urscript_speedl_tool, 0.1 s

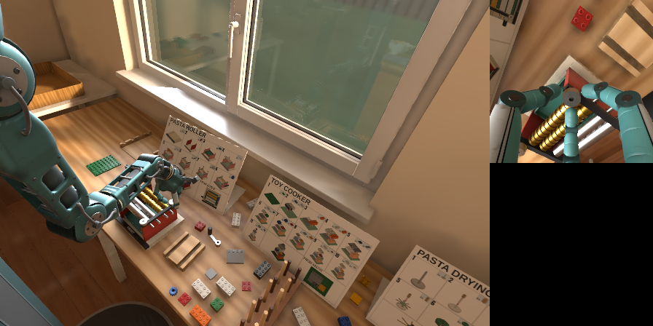R -198 785 676, 0 100 1, -49 1 -87, 33, tips 0 -25 153, 22 12 152, -21 12 152. Base. Camera 918, 6 64 76, 99 -10 0

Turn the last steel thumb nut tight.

speedl(in_tool([0.000, 0.000, 0.000, 0.00, 0.00, 0.00]), a=5)
rq_move(204)
set_thumb([0.000, 0.029, -0.007])
set_index([-0.024, -0.011, -0.001])
set_middle([0.022, -0.008, 0.003])
set_base([0.000, 0.000, 0.00])
